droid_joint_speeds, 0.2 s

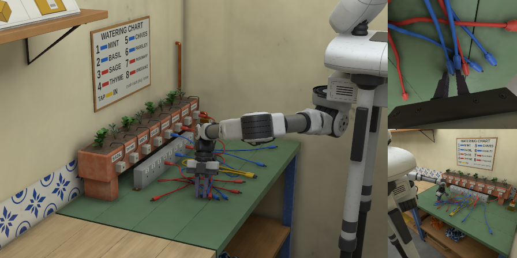R joints -69 99 108 116 -81 -87 -149, 643 180 17, -8 33 -94, -98 -21 1, 17. Torso joints 603. Base. Camera -127 1947 928, 39 -86 -33, -91 -41 1

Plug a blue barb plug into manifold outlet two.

[0.11, -0.03, -0.02, 0.01, -0.02, -0.06, -0.12, 0.84, 0.000, 0.000, 0.000, 0.00]
